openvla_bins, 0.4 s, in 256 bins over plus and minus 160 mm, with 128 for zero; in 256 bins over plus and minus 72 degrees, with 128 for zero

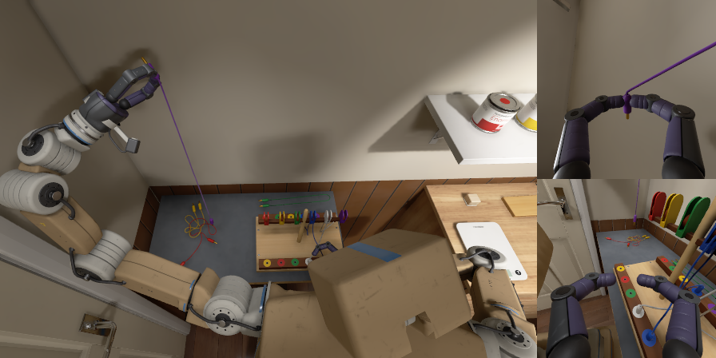R 133 255 864, -91 -7 40, 30 -78 54, 26, tips 0 -22 130, 0 21 131. L -201 -197 496, 76 -64 8, -17 -7 98, 4, tips 0 12 129, 0 -9 129. Base. Camera 1012, 0 -57 -82

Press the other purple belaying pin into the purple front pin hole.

128 128 128 128 128 128 54 128 128 128 128 128 128 133 130 126 127 129 130 0 128 128 128 128 128 128 128 128 128
